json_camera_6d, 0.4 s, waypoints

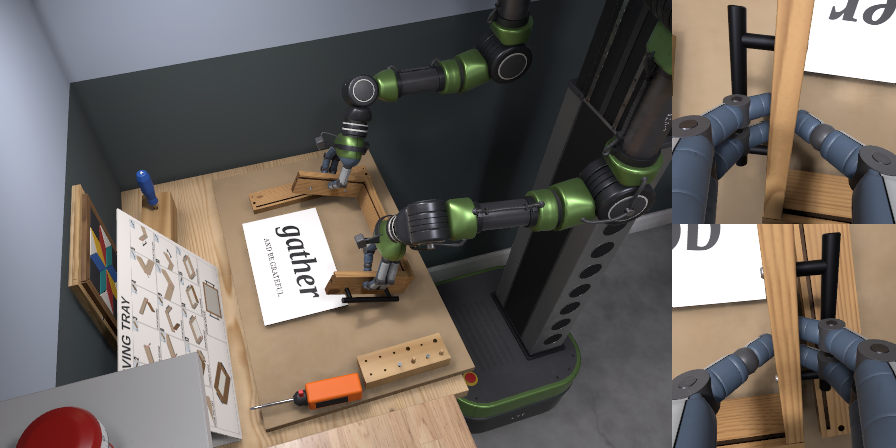R -13 -107 1388, -38 61 69, -26 -79 56, 9, tips 0 -13 144, 12 14 146, -12 13 146. L 72 115 1203, -33 74 59, -32 -67 67, 9, tips 0 13 144, 12 -13 146, -12 -13 146. Base. Camera 1951, -3 -64 -77
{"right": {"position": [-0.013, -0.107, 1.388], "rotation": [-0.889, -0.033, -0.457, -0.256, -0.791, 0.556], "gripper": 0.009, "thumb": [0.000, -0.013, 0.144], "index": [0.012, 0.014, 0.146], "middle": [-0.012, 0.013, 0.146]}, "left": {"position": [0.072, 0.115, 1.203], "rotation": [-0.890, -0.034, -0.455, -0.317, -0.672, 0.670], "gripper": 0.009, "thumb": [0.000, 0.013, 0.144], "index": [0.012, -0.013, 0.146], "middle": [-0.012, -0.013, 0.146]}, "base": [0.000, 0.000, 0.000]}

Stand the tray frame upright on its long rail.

{"right": {"position": [-0.058, -0.094, 1.347], "rotation": [-0.695, -0.277, -0.664, -0.235, -0.785, 0.573], "gripper": 0.000, "thumb": [0.000, 0.021, 0.121], "index": [0.012, -0.014, 0.131], "middle": [-0.012, -0.016, 0.131]}, "left": {"position": [0.026, 0.128, 1.162], "rotation": [-0.694, -0.282, -0.663, -0.342, -0.681, 0.648], "gripper": 0.000, "thumb": [0.000, -0.019, 0.123], "index": [0.012, 0.015, 0.130], "middle": [-0.012, 0.014, 0.131]}, "base": [0.000, 0.000, 0.000]}
